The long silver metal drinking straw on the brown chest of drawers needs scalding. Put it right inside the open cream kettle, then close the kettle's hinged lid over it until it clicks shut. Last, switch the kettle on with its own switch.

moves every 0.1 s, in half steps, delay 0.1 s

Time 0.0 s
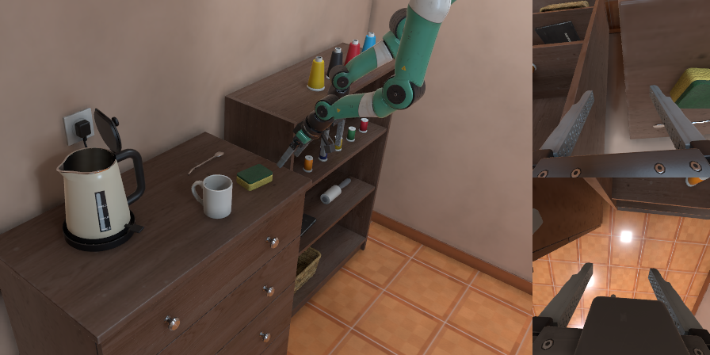C533 R563717628500600500562500579080e606613632 L527716609462588530438500421080e591630558

hold
R493502506500502504500 L498500504497502505500
R482504514499502513500 L498500510493506514500
R471506524499504522500 L495500515490510526500
R463504531499506530500 L492500521487514536500
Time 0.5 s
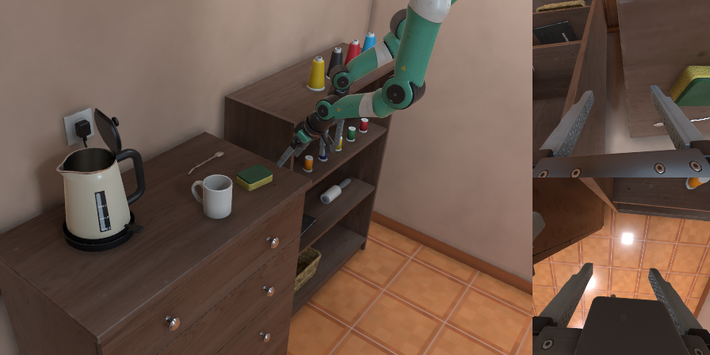C533 R561718630496600500562503578080e609615633 L527716609458586528437494423080e591630558

R458498538500508538500 L487500523489518541500
R457490540500510542500 L482498525492522545500
R460476539502510543500 L476498528498528541500
R465462532500510542500 L470500530503532537500
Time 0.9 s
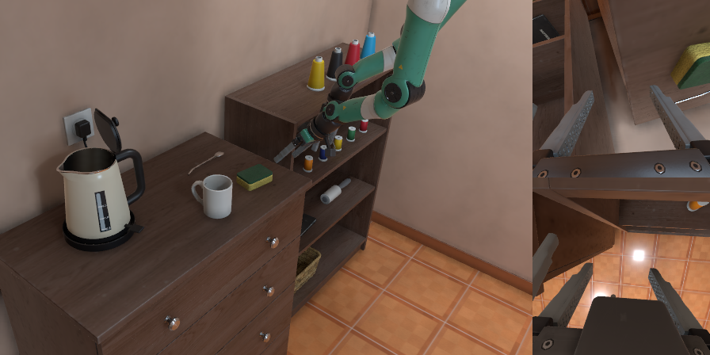C533 R555717636476597500564516575080e620622635 L524716613443577529433476430080e591630559

R471448524500508542500 L473504529510532525500
R475436515497506539500 L479510526515530511500
R480422506497506539500 L487508523521526503500
R481410498496504538500 L488504521523522498500
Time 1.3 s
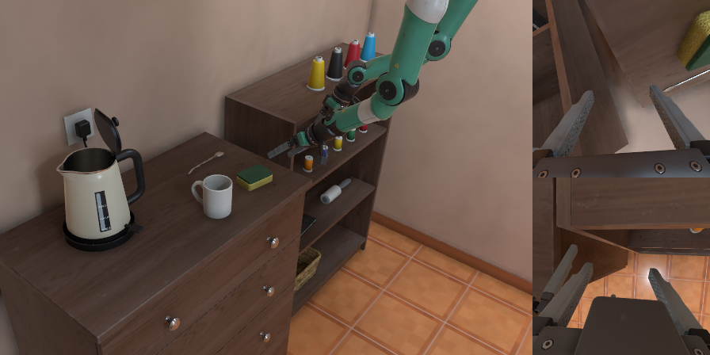C533 R551708639456590501562530572080e633627636 L520717617441568543425473440080e587630562

R479402488496502536500 L481490522528522498500
R476398480496500536500 L476476524529524498500
R470396475497498534500 L470466526525530498500
R465396470500496533500 L473466525516534499500
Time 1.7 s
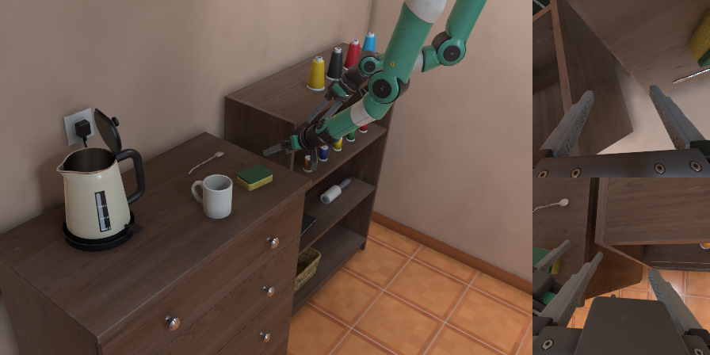C533 R547693637440580500556542571080e644629636 L517715621448561560418482446080e581629564

R462398469501492531500 L474466523504538500500
R461400466503490530500 L474468519495540497500
R463406467504488529500 L469456519489544495500
R466412469503490526500 L466444517485548491500
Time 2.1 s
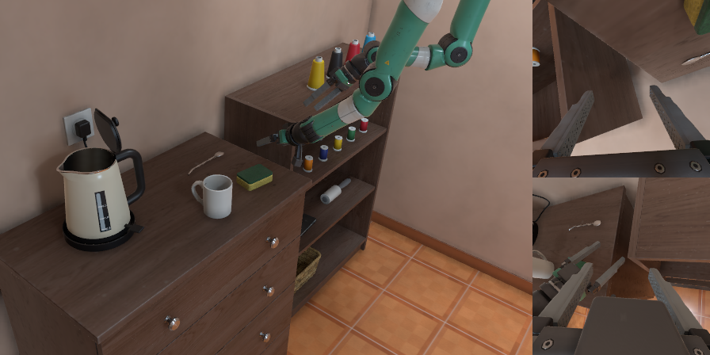C533 R542678632428570498546550574080e647630635 L513709624462560570408483464080e575628564

R469420472503490521500 L462424515481552484500
R473428476502492519500 L460406510474552479500
R478438481500494513500 L461394504470548475500
R483448483499496511500 L464390501467542476500
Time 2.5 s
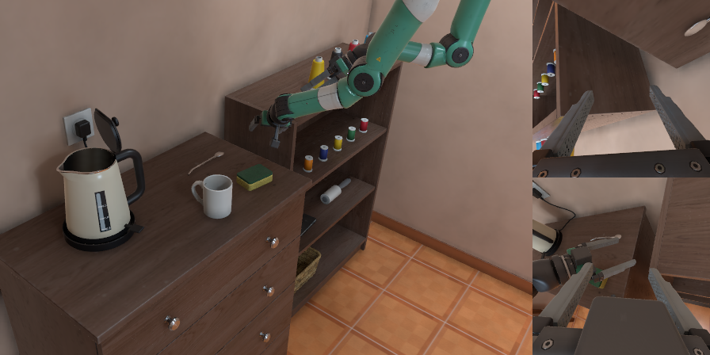C533 R538666628421562495537553577080e647630635 L507696627487570570401489492080e565624566

R488462488498498508500 L470398499467534480500
L475410502472526485500
L484434501478516490500
hold
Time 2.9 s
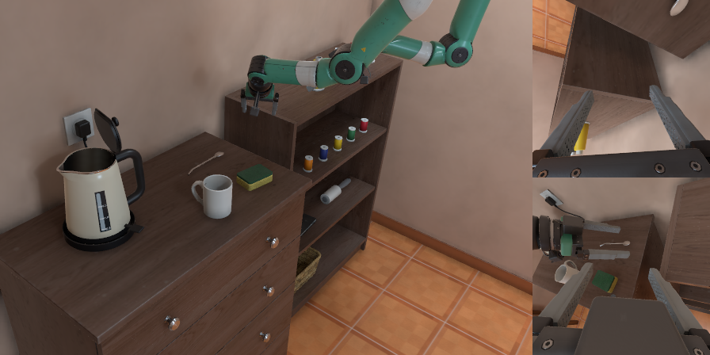C533 R536661626419559494534554577080e646630635 L502681627504581559400499508080e555619570

L497484501495504497500
R500500500
hold
hold
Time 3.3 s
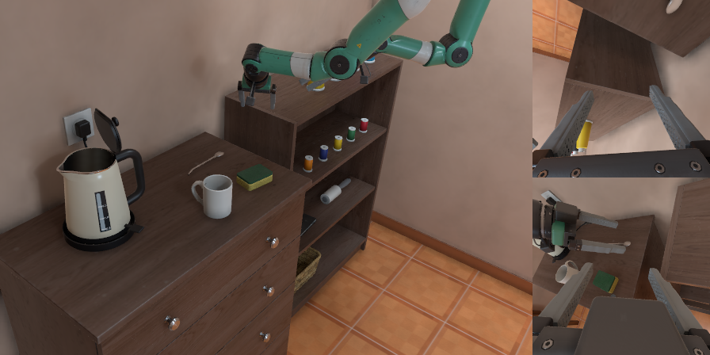C533 R536661626419559494534554577080e646630635 L502679627506582557401500510080e553617571

B500501500
B501507498
B501518494
B502531489
B503543485
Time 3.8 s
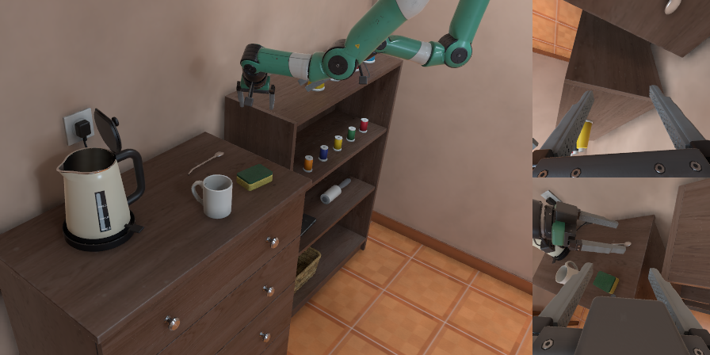C533 R533661624419559495535554576080e643630630 L499680625506582557401500511080e549617567

B505553482
B506561480
B506567478
B506570477
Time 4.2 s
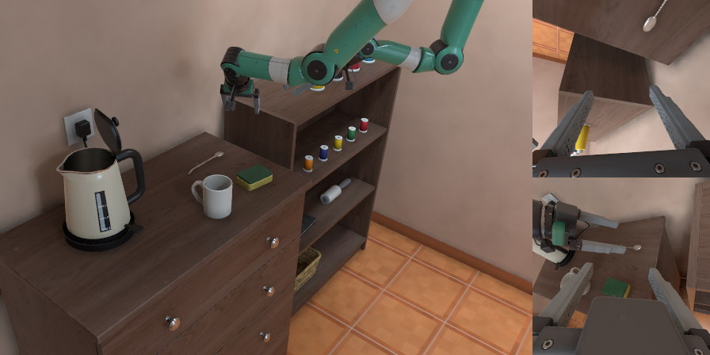C533 R520661613419559499539555574080e628630612 L486680616509582556401500516080e531617555

B507571476
B507569477
B506564478
B505557481
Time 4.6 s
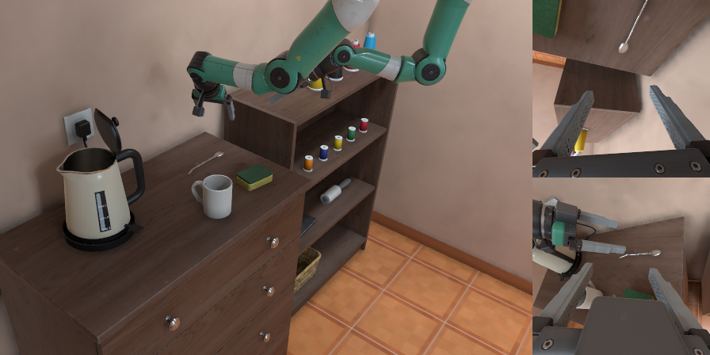C533 R501661599419559504543555572080e610630591 L468679604513582556403500523080e509617541

B504548483
B503538487
B502526491
B501513496
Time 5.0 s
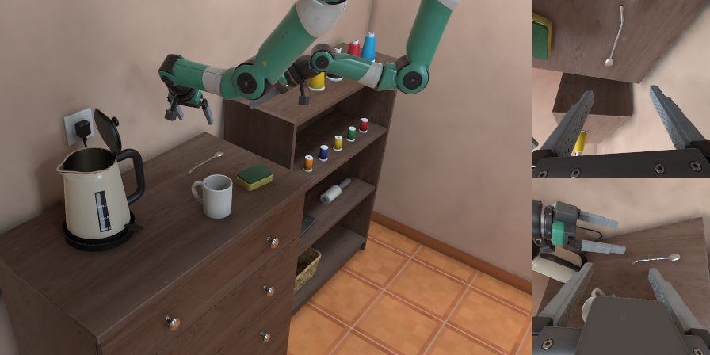C533 R489661591420559508547555570080e598630580 L455679598515582555404500527080e496617533

hold
hold
hold
hold
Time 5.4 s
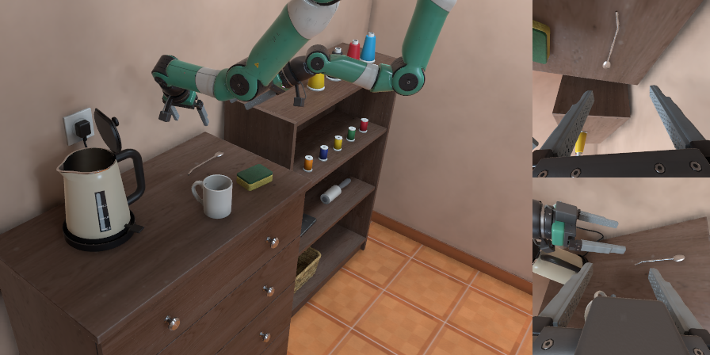C533 R488661590420559508547554570080e598630579 L454680597516582555404500527080e495617533

hold
R500502500 L500502500
R500510500e500510500 L500510500e500510500
R500524500e500524500 L500524500e500524500
R500540500e500542500 L500540500e500542500
R500558500e500554500 L500556500e500552500
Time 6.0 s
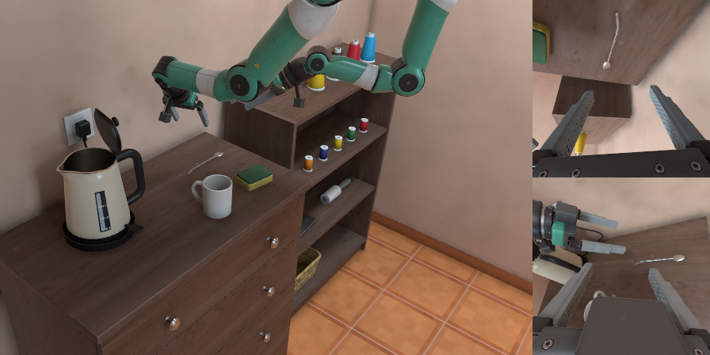C533 R488662590420559508547554570080e598631579 L454681597516582555404500527080e495618533

R500568500e500558500 L500568500e498558501
R500570500e500560500 L500572500e498558501
R500566500e500560500 L500568500e498558501
R500562500e500560500 L500562500e500558500
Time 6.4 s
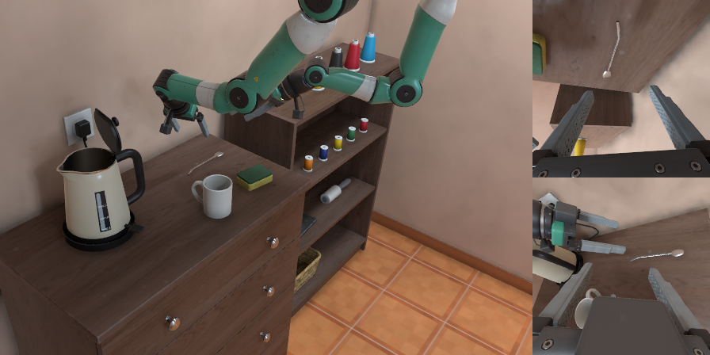C533 R488673590420559508547554570080e598641579 L454692597516582555404500527080e495629533

R500558500e500558500 L500558500e500558500
R500556500e500558500 L500556500e500558500
R500556500e500558500 L500556500e500558500
R500556500e500558500 L500556500e500558500
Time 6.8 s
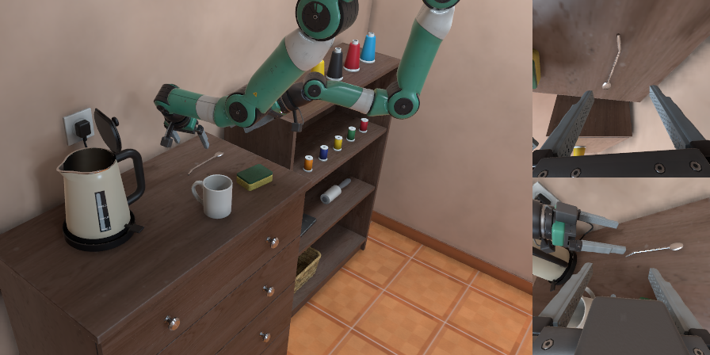C533 R488682590420559508547554570080e598650579 L454701597516582555404500527080e495638533

R500558500e500558500 L500558500e500558500
R500556500e500558500 L500556500e500558500
R500548500e500558500 L500548500e502560499
R500534500e498548499 L500534500e502550499
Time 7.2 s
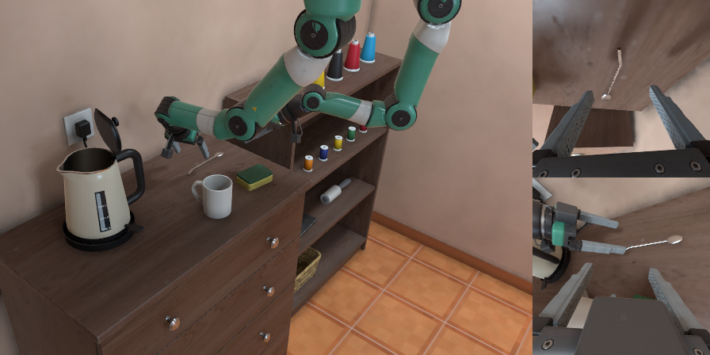C533 R488690590420559508547555570080e598657579 L454708597516582555404500527080e495644533

L500518500
hold
hold
hold
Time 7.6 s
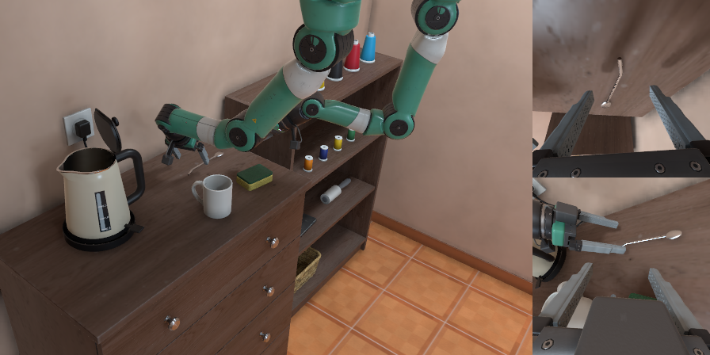C533 R488694590420559508547554570080e598663579 L454712597516582555404500527080e495651533

L497514495500500500460
L492526490500500500460
L493540488500500500460
L492546490
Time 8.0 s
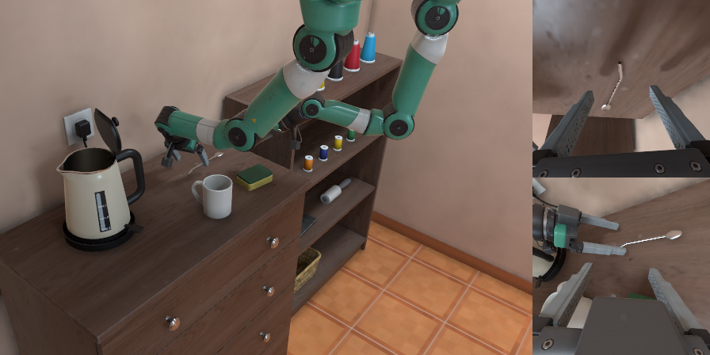C533 R488694590420559508547554570080e598663579 L454715596516582555404500527080e495650533

L496542493
L497532495500500500462
L499522498
L498516499
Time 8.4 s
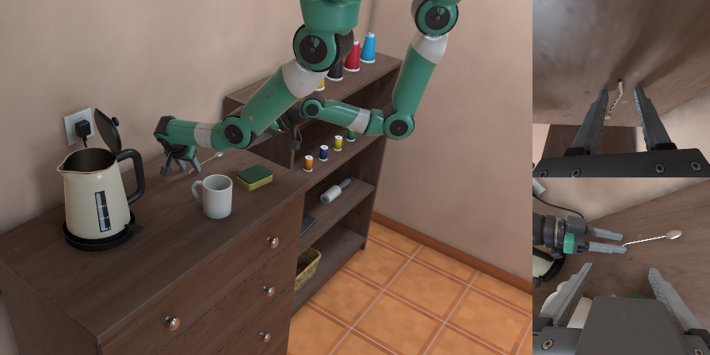C533 R488694590420559508547554570080e598663579 L453721595516582555404500528028e492648533

hold
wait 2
L500510500498500501500
hold
hold
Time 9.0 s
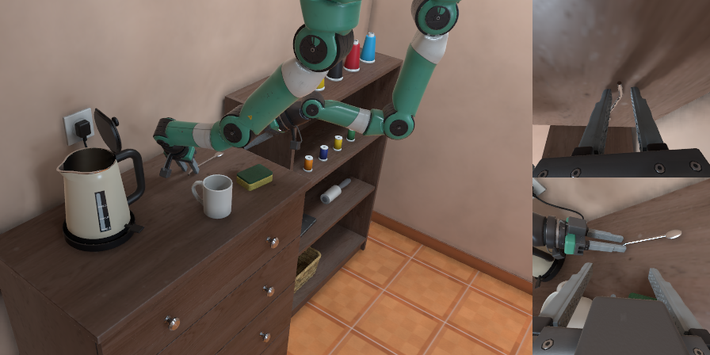C533 R488694590420559508547554570080e598663579 L453721595516581556404500528027e492648533

L500506500498500501473
L500502500
hold
hold
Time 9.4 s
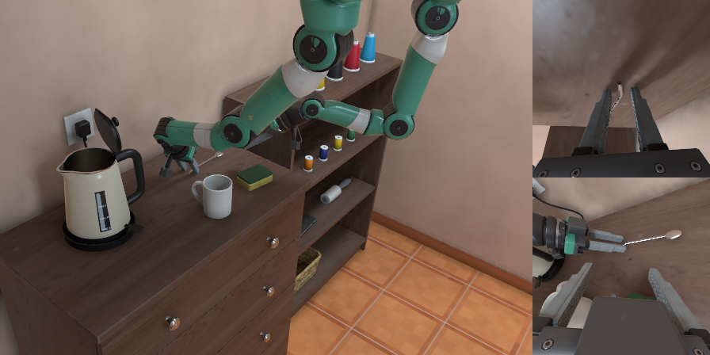C533 R488694590420559508547554570080e598663579 L453721595516582555404500528028e492648533

L500502500500500500500
hold
hold
hold
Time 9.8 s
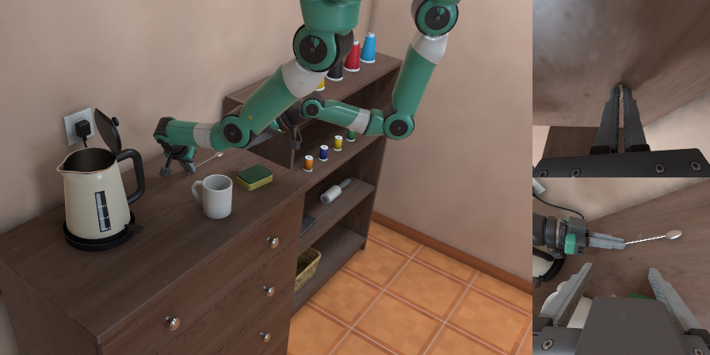C533 R488694590420559508547554570080e598663579 L453721595516582555404500528005e492648533

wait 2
L500480500
L498454499499504502500
L485416496498518514500
L468390489497536528500
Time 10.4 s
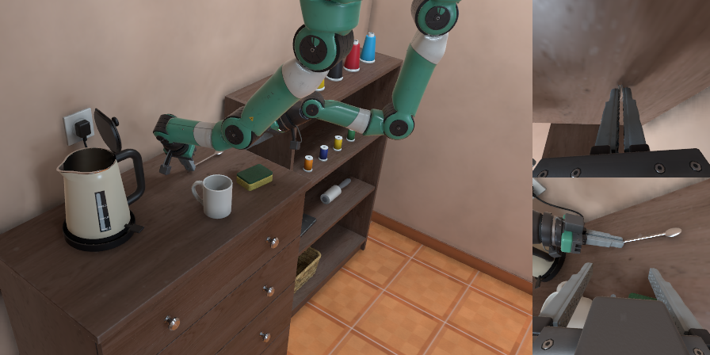C533 R488694590420559508547554570080e598663579 L453717595516582555404499528004e493649533

L449378482495552542500
L433376473493564550500
L421380464491570556500
L411382453491572558500
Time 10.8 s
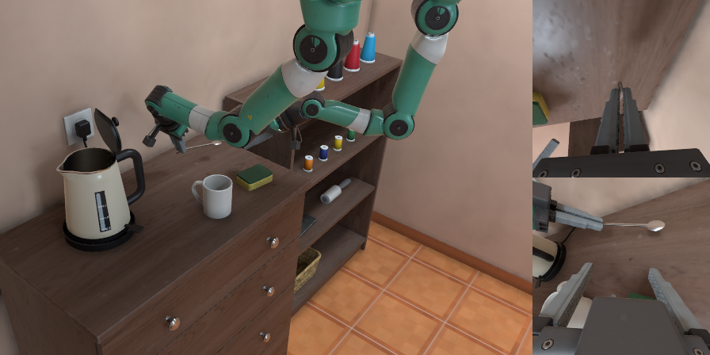C533 R488694590420559508547555570080e598663579 L445700592511586549417481552004e491648533

L404384441491570558500
L399384429491566558500
L397386420492560554500
L395388412492556552500
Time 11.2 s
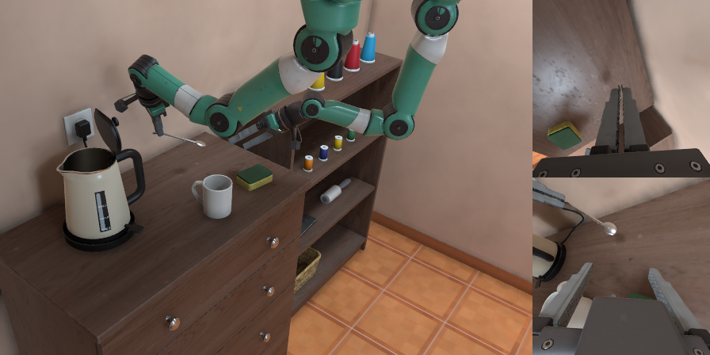C533 R488694590420559508547555570080e598663579 L429679582499591542455462581004e481640533

L397392408495550550500
L395392405497546551500
L395392407500542554500
L391388413501540556500
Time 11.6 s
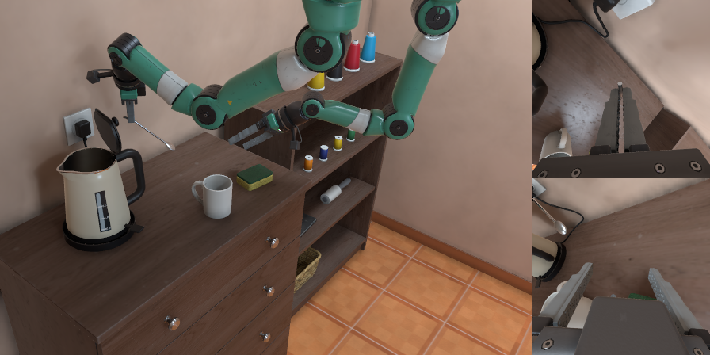C533 R488694590420559508547555570080e598663579 L413663568486590542488456589004e473633527

L389384420505538559500
L389378428508536562500
L390374433508534562500
L395372430508534562500
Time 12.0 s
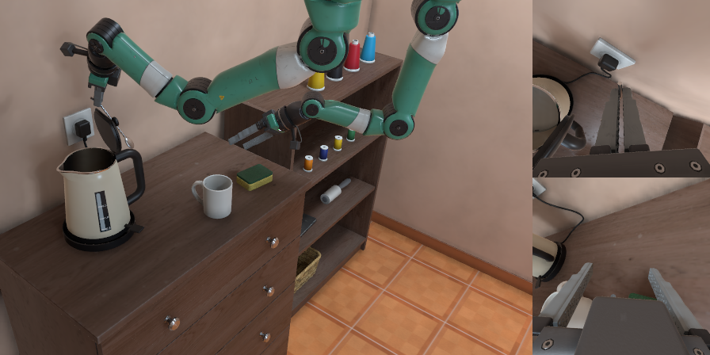C533 R488694590420559508547555570080e598663579 L398647557470582548516455588004e468627521

L407380417500536552500
L426396399493538542500
L467434385483542516500
L507472382476542496500
